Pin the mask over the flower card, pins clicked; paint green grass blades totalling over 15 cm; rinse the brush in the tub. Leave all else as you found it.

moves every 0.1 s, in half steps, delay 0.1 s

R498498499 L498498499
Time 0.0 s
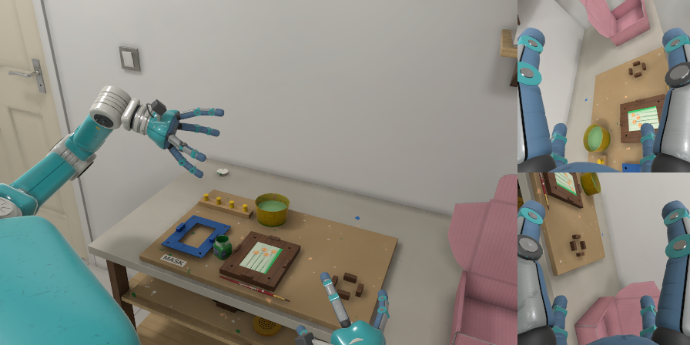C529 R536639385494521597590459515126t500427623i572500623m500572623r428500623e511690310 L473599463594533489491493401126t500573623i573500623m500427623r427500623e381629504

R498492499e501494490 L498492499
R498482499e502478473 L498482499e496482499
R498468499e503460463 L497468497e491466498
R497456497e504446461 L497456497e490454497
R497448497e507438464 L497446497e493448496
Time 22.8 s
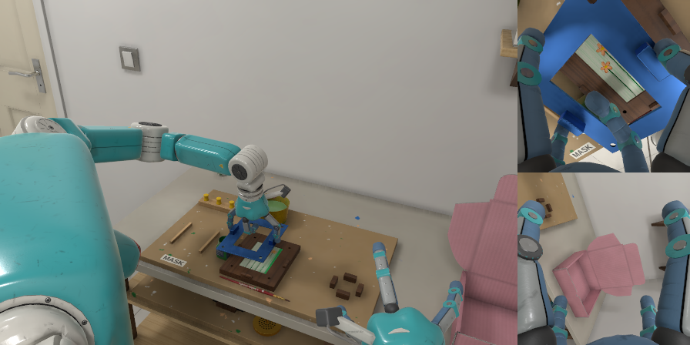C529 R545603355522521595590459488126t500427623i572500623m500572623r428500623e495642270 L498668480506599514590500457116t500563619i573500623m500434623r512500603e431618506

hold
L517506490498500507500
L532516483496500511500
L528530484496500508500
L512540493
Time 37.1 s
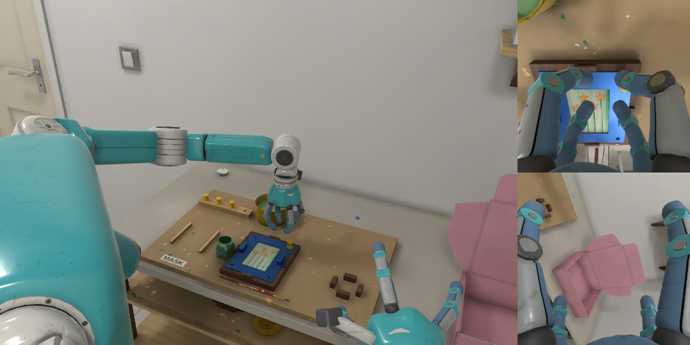C529 R545603355522521595590459488126t500427623i572500623m500572623r428500623e496642270 L515669495500600501594500533033t500523623i523500623m500477623r477500623e445617497

L434496575
L435498577
L433498578
L433498578
L435498577
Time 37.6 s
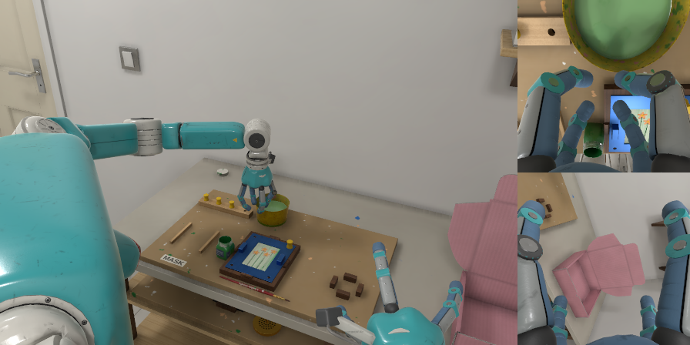C529 R545603355522521595590459488126t500427623i572500623m500572623r428500623e496642270 L497668515500600501594500533033t500523623i523500623m500477623r477500623e427616509

L435498574
L437504573
L444514565
L461526542
L482532519
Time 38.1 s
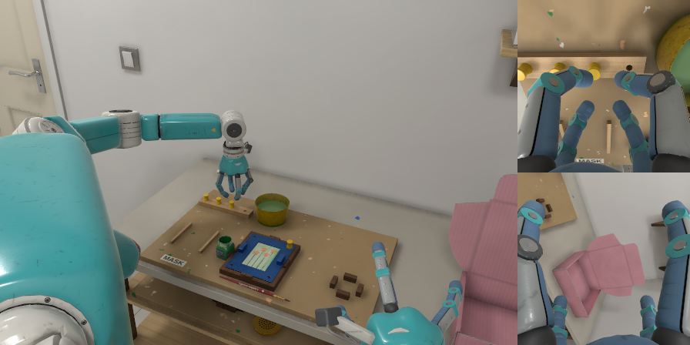C529 R545603355522521595590459488126t500427623i572500623m500572623r428500623e496642270 L481670534500600501594500533033t500523623i523500623m500477623r477500623e413613515

L494522505
hold
hold
hold
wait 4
L500512497t500496500i494500499m500504500r505500500
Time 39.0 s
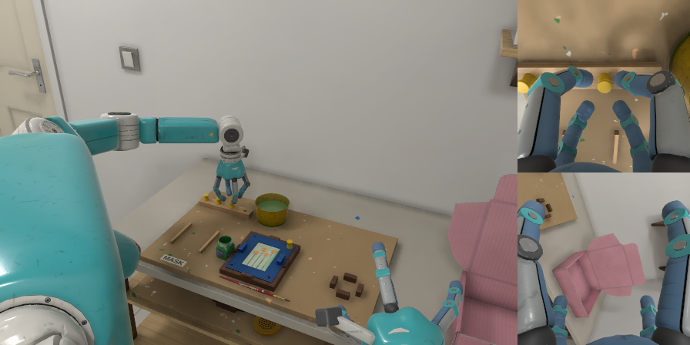C529 R545603355522521595590459488126t500427623i572500623m500572623r428500623e496642270 L480675535500600501594500533033t500523623i523500623m500477623r477500623e411615515

L500526497
L499526498t500496500i495500500m500504500r505500500
L498516501t500496500i496500500m500505500r505500500
Lt500496500i496500500r505500500
L499500498t500496500i495500500m500505500r505500500
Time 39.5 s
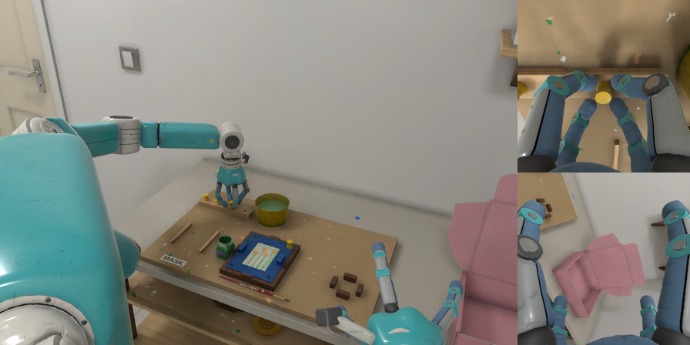C529 R545603355522521595590459488126t500427623i572500623m500572623r428500623e496642270 L480680535500600501594500533024t500518623i517500623m500481623r483500623e412617514

Lt500496500i495500500m500505500r505500500
Lt500496500i495500500m500505500r505500500
Lt500496500i495500500m500505500r506500500
L500496500t500496501i499500500m500505500r501500500
L500488500t500497500i500500499m500501500
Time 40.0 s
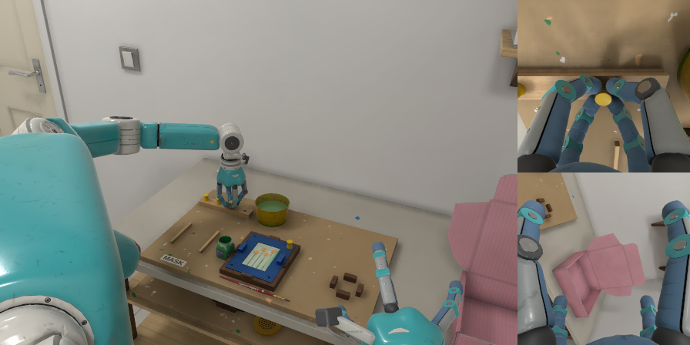C529 R545603355522521595590459488126t500427623i572500623m500572623r428500623e496642270 L480680535500600501594500533011t500512623i512500624m500487623r488500624e412617514

L499480498t500496497i490500495m500508495r510500494
L502464493t500491494i483500491m500515491r518500490
L506452481t500487492i478500487m500520487r522500486
L516458451m500519488r521500487
L525474421498500501500t500488493i480500488e515510494
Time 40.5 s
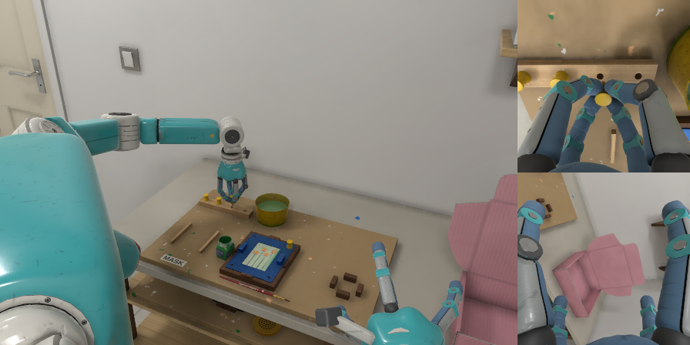C529 R545603355522521595590459488126t500427623i572500623m500572623r428500623e496642270 L481673533500600501594500533008t500510622i511500623m500489623r490500623e412614515

L532488406
L534494402
L533498400
L533498400
L533498400
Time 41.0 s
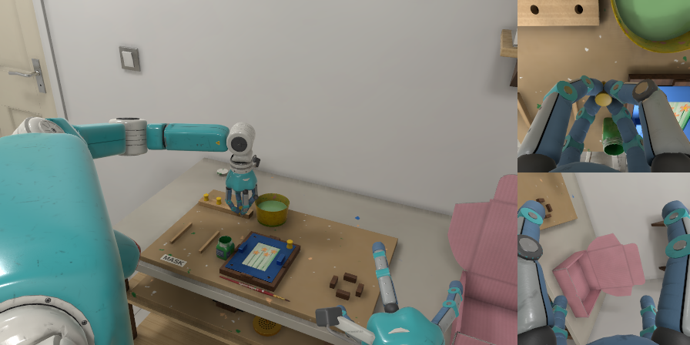C529 R545603355522521595590459488126t500427623i572500623m500572623r428500623e496642270 L489670509499600500594500533007t500510622i510500623m500489623r490500623e418618512

L533496400
L533498400
L533496400
L533498400
L534498402
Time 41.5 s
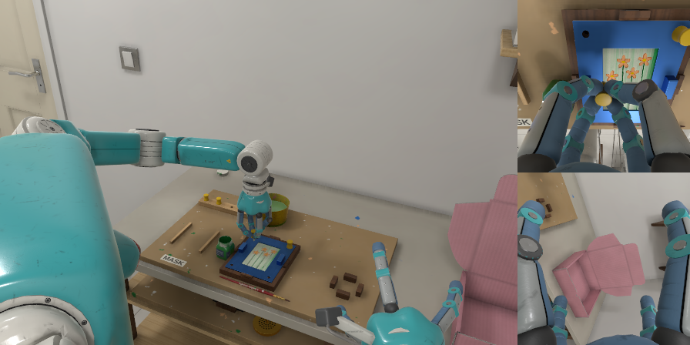C529 R545603355522521595590459488126t500427623i572500623m500572623r428500623e496642270 L498671482499600500594501533007t500510622i510500623m500489623r490500623e431622505

L532498403
L530500410
L519514436
L509526466
L502520486500500497500
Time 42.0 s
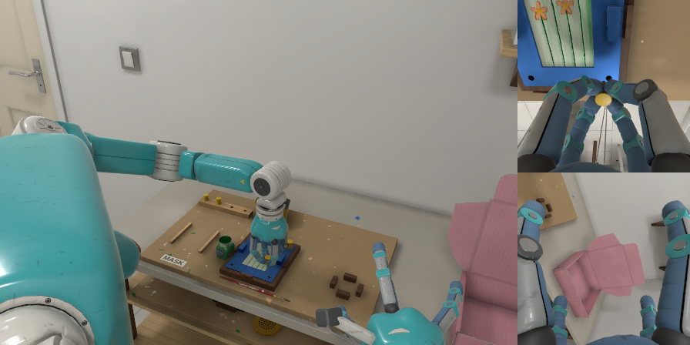C529 R545603355522521595590459488126t500427623i572500623m500572623r428500623e496642270 L507672459499600500594501533007t500510622i510500623m500489623r490500623e445625493

hold
hold
hold
hold
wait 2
L498498501e498506497
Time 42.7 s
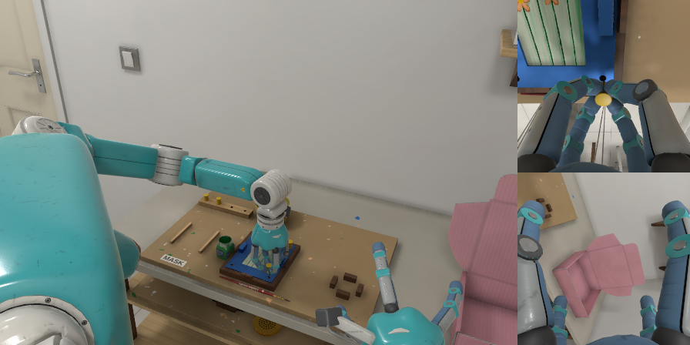C529 R545603355522521595590459488126t500427623i572500623m500572623r428500623e496642270 L507675457500600500594500533007t500510622i510500623m500489623r490500623e445627492

Le498506497
hold
hold
L500498500
L500500500
L498504501
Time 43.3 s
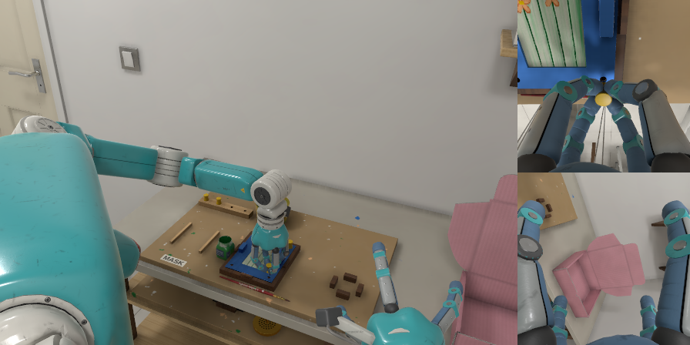C529 R545603355522521595590459488126t500427623i572500623m500572623r428500623e495642270 L507675458500600500594500533007t500510622i510500623m500489623r490500623e445628491

L498508501
L498510501
L499510498
L499510498
L499510498
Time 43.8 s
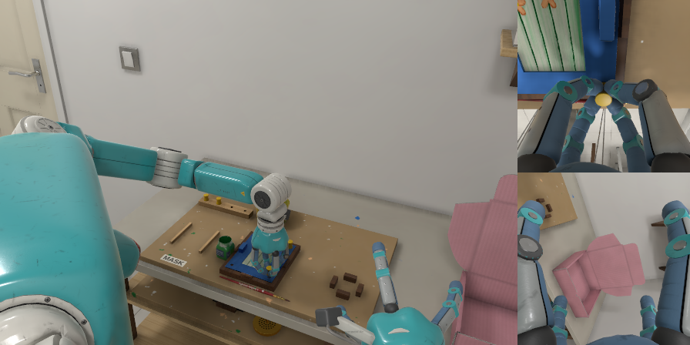C529 R545603355522521595590459488126t500427623i572500623m500572623r428500623e495642270 L507678458500600500594500533007t500510622i510500623m500489622r490500623e444628491

hold
Lt500488492m500518489r520500488
hold
hold
L498508501t500478484i468500474m500531476r533500474
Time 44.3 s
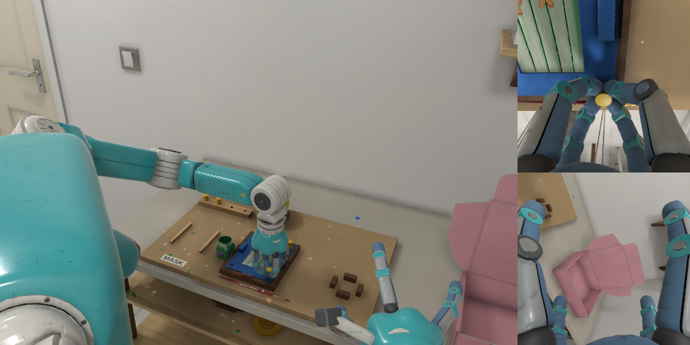C529 R545603355522521595590459488126t500427623i572500623m500572623r428500623e495642270 L507679458500600500594500533007t500510622i510500623m500489622r490500623e444629491

L500514500t500468470i457500451m500542453r543500450
L497520500t500466463i456500440m500543442r545500439
L498524501t500466464
L500526500t500467465r544500440
Lt500467466r544500439
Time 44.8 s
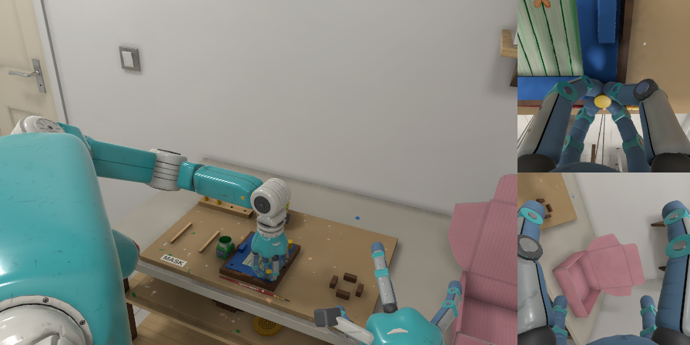C529 R545603355522521595590459488126t500427623i572500623m500572623r428500623e495642270 L507681458500600500594500533005t500508621i510500622m500490622r491500622e444630490

L500506500
L500494500
L500492500
hold
hold
hold
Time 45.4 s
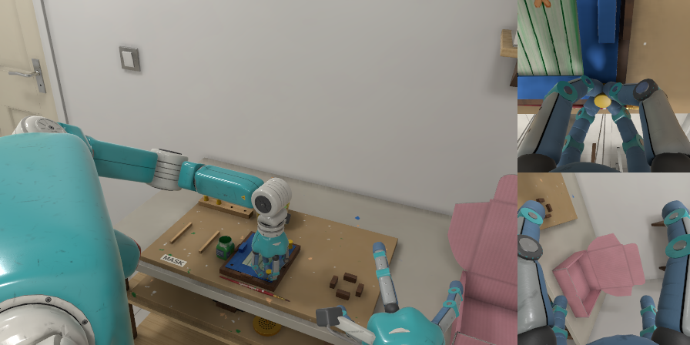C529 R545603355522521595590459488126t500427623i572500623m500572623r428500623e495642270 L507681458500600500594500533005t500508621i510500622m500490622r491500622e444629490

Lt500473476i460500458m500540459r540500457
Lt500489493i482500489m500518489r518500489
L500492500t500501500i501500500m500499500r499500500
Lt500502500i502500500m500498500r498500500
Lt500502500i503500500m500497500r498500500
Lt500503499i503500499m500497499r497500499
Lt500510501i510500500m500490500r489500500
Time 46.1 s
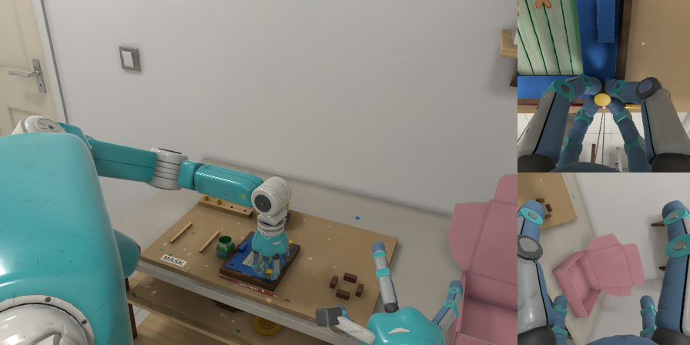C529 R545603355522521595590459488126t500427623i572500623m500572623r428500623e495642270 L508680458500600500594500533012t500512621i513500623m500486623r488500623e444629491

Lm500491500
Lt500507502
hold
L497498500t500502501
L497496500
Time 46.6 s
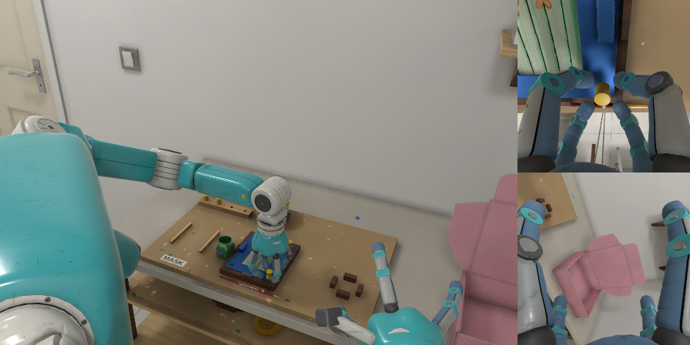C529 R545603355522521595590459488126t500427623i572500623m500572623r428500623e495642270 L508680458500600500594500533032t500522623i522500623m500477623r477500623e444629491

L497490500
L498472504
L492454513
L480452540
L469462568
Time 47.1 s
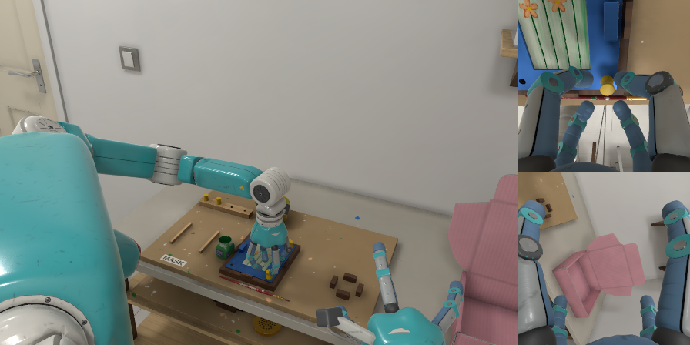C529 R545603355522521595590459488126t500427623i572500623m500572623r428500623e495642270 L506673460500600500594500533033t500523623i523500623m500477623r477500623e444627492

L462478586
L459490591
L457498592e437494543
L455498594
L455498594
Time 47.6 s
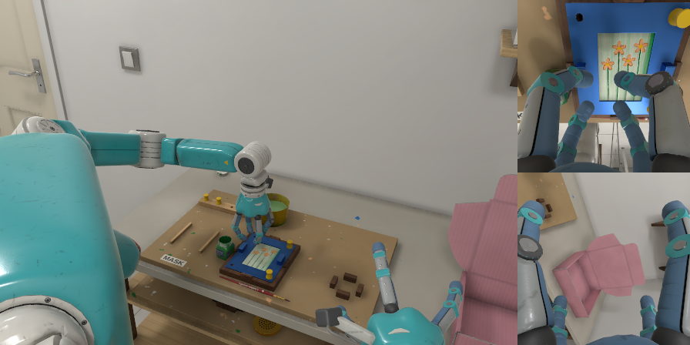C529 R545603355522521595590459488126t500427623i572500623m500572623r428500623e495642270 L496670483500600500594500533033t500523623i523500623m500477623r477500623e430623505

L458498594
L458498594
L455498594498498501500
L455498594
L457498592501500502500
